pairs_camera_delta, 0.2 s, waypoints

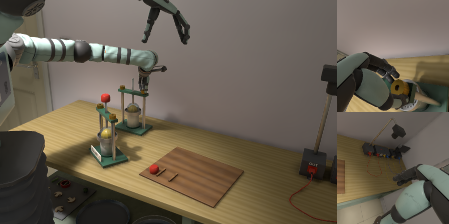R -9 -182 778, -4 92 39, 98 -4 18, 81, tips 13 -10 103, 18 89 104, 3 90 105. L -119 -107 1522, -2 92 39, 39 36 -84, 31, tips 13 -17 105, 20 -61 105, 6 -61 105. Base. Camera 723, 4 -92 -39

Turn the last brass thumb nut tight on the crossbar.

R: position x=+1 y=+1 z=+0 rotation rx=+0.1 ry=+0.0 rz=+0.0 | L: position x=+0 y=+1 z=-2 rotation rx=+0.0 ry=-5.4 rz=-1.4 grip=-1 thumb thumb_x=+0 thumb_y=-1 thumb_z=+0 index index_x=+0 index_y=+0 index_z=+0 middle middle_x=+0 middle_y=+1 middle_z=+0 | base forward=+0 left=+0 turn_left=+0.0
